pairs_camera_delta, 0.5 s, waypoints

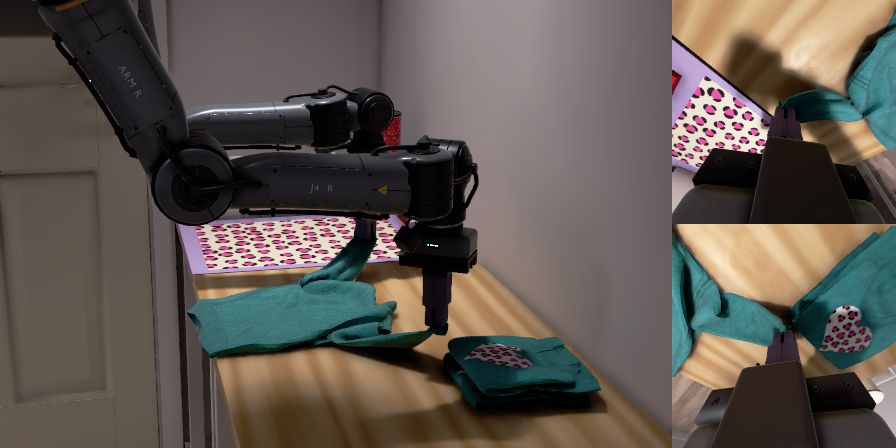R 136 124 1412, 0 96 29, 92 11 -37, 3. L 51 10 1796, -1 96 28, -68 20 -71, 3. Base. Camera 595, 1 -96 -28

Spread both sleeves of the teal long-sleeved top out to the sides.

R: position x=-18 y=+19 z=-40 rotation rx=+0.0 ry=+15.7 rz=+4.6 grip=-3 | L: position x=-35 y=-2 z=+32 rotation rx=+0.1 ry=-15.6 rz=-4.5 grip=-3 | base forward=+0 left=+0 turn_left=+0.0
